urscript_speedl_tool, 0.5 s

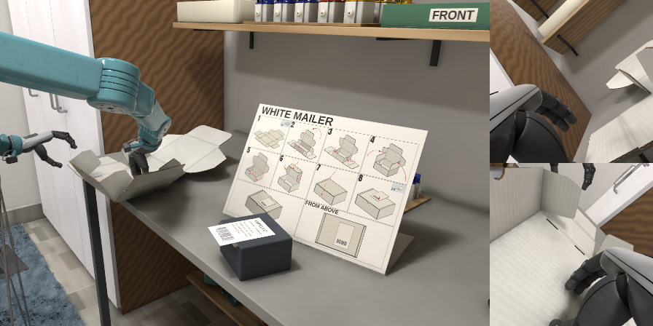R -303 452 1126, 4 100 4, -60 -1 80, 46, tips 15 20 124, 21 79 125, 4 84 125. L -580 422 1253, 54 72 44, -45 68 -57, 60, tips 15 -9 124, 21 -84 126, 4 -84 126. Base. Camera 1269, 1 33 94, 100 -2 0

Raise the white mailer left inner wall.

speedl(in_tool([0.000, 0.000, 0.000, 0.00, 0.00, 0.00]), a=5) # right
rq_move(100) # right
set_thumb([0.000, 0.000, 0.000]) # right
set_index([0.000, 0.000, 0.000]) # right
set_middle([0.000, 0.000, 0.000]) # right
speedl(in_tool([-0.018, 0.056, 0.074, 0.07, -0.03, -0.09]), a=5) # left
rq_move(97) # left
set_thumb([0.000, 0.000, 0.000]) # left
set_index([0.000, 0.000, 0.000]) # left
set_middle([0.000, 0.000, 0.000]) # left
set_base([0.000, 0.000, 0.000])
